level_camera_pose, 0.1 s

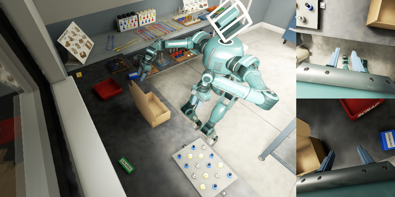R -108 790 991, -43 89 -17, -34 1 94, 66. L 240 779 677, -19 98 -10, -44 1 90, 34. Base. Camera 1831, -4 72 69, 100 6 0
R473698498457589483466501594066 L560695419481598490456501590034 B500500500

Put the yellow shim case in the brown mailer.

R466697511456589488474501597078
